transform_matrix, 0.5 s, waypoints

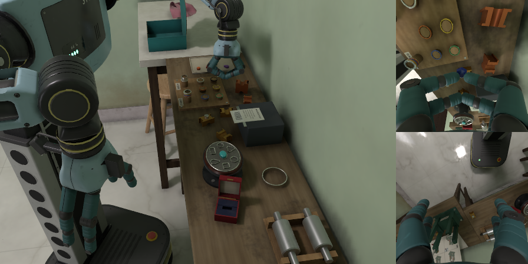R 353 -341 264, 0 0 -100, 0 100 0, 112, tips 19 -66 131, 19 66 131, -19 66 131, -19 -66 131. L 371 342 101, 5 -23 -97, 98 22 0, 5, tips 19 10 109, 19 -11 110, -19 -6 107, -19 6 107. Base. Camera 620 -629 717, -26 72 -64, 95 32 -1
right matrix: -1.000 0.000 -0.002 0.353 0.000 1.000 0.000 -0.341 0.002 0.000 -1.000 0.264; gripper: 0.112; thumb: 0.019 -0.066 0.131; index: 0.019 0.066 0.131; middle: -0.019 0.066 0.131; ring: -0.019 -0.066 0.131
left matrix: -0.214 0.976 0.048 0.371 0.948 0.219 -0.230 0.342 -0.235 -0.003 -0.972 0.101; gripper: 0.005; thumb: 0.019 0.010 0.109; index: 0.019 -0.011 0.110; middle: -0.019 -0.006 0.107; ring: -0.019 0.006 0.107
base: 0.000 0.000 0.000

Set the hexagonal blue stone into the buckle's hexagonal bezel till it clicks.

right matrix: -1.000 0.000 -0.001 0.353 0.000 1.000 0.001 -0.342 0.001 0.001 -1.000 0.263
left matrix: -0.342 0.936 0.082 0.445 0.908 0.351 -0.228 0.145 -0.242 -0.003 -0.970 0.100; gripper: 0.000; thumb: 0.019 0.004 0.105; index: 0.019 -0.001 0.103; middle: -0.019 -0.001 0.103; ring: -0.019 0.001 0.103
